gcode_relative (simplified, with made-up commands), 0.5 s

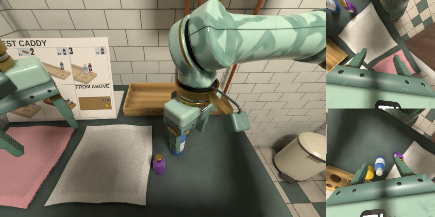R 390 -127 139, -3 -3 -100, -43 90 -2, 76. L 419 145 208, -3 -4 -100, -43 90 -2, 76. Base. Camera 227 -21 406, 70 -19 -69, -26 -97 0

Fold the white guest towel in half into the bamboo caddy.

T1 G91 G1 X15.7 Y40.3 Z17.7 A-0.8 B1.7 C18.8 S51.0
T2 G91 G1 X20.9 Y11.8 Z-17.6 A-0.9 B2.0 C19.1 S51.0
